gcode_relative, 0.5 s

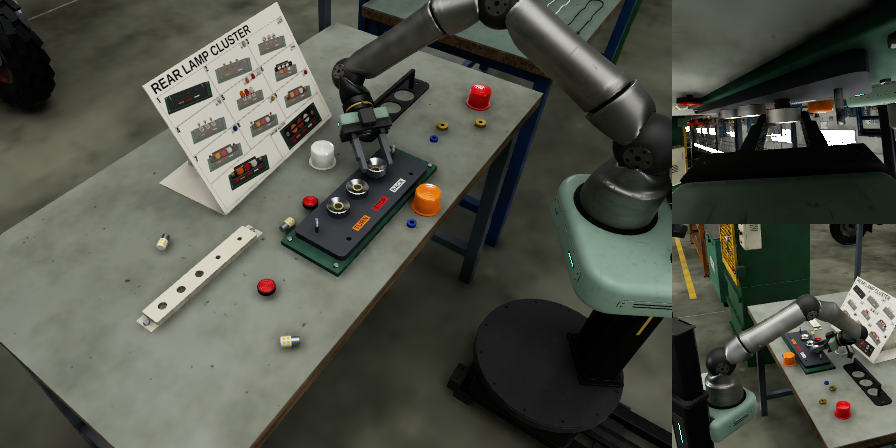R 539 -66 58, -33 83 -45, -93 -36 0, 46. Base. Camera 566 834 810, 5 -69 -73, -100 -7 1

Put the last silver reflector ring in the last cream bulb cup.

G91 G1 X-0.4 Y0.0 Z-10.1 A0.0 B0.0 C0.0 S36.7
